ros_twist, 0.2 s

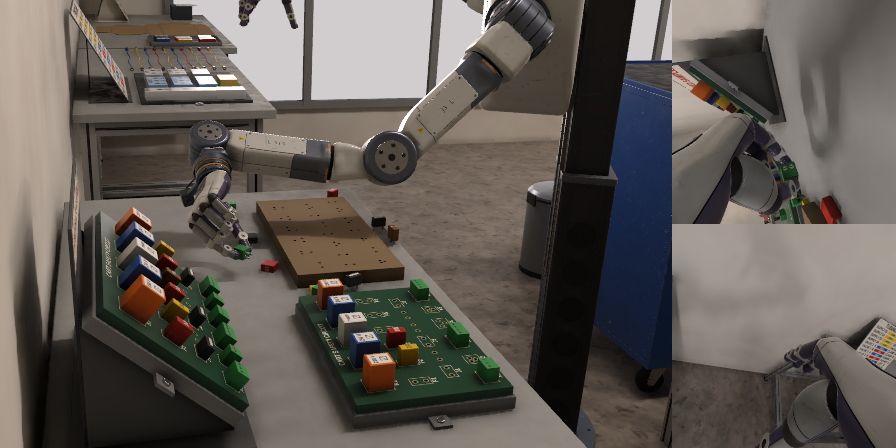R 614 -64 327, 0 0 -100, 100 0 0, 96, tips 15 -12 123, 21 106 124, 4 106 125, -13 107 122, -28 104 102. L 498 598 41, -75 32 -58, -39 -92 0, 5, tips 15 -32 124, 16 -60 125, 7 -44 67, -10 -40 59, -21 -40 53. Base. Camera 149 1815 554, 14 -93 -35, -99 -17 4

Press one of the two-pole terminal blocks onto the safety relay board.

right_twist: {linear: {x: 0.000, y: 0.000, z: 0.000}, angular: {x: 0.00, y: 0.00, z: 0.00}}
right_gripper: {position: 0.096}
right_thumb: {thumb_x: 0.000, thumb_y: 0.000, thumb_z: 0.000}
right_index: {index_x: 0.000, index_y: 0.000, index_z: 0.000}
right_middle: {middle_x: 0.000, middle_y: 0.000, middle_z: 0.000}
right_ring: {ring_x: 0.000, ring_y: 0.000, ring_z: 0.000}
right_little: {little_x: 0.000, little_y: 0.000, little_z: 0.000}
left_twist: {linear: {x: -0.132, y: 0.048, z: 0.099}, angular: {x: -0.31, y: -0.56, z: -0.32}}
left_gripper: {position: 0.000}
left_thumb: {thumb_x: 0.000, thumb_y: 0.000, thumb_z: 0.000}
left_index: {index_x: 0.000, index_y: 0.000, index_z: 0.000}
left_middle: {middle_x: 0.000, middle_y: 0.000, middle_z: -0.007}
left_ring: {ring_x: 0.000, ring_y: 0.000, ring_z: 0.000}
left_little: {little_x: -0.002, little_y: -0.003, little_z: -0.005}
cmd_vel: {linear: {x: 0.000, y: 0.000}, angular: {z: 0.00}}
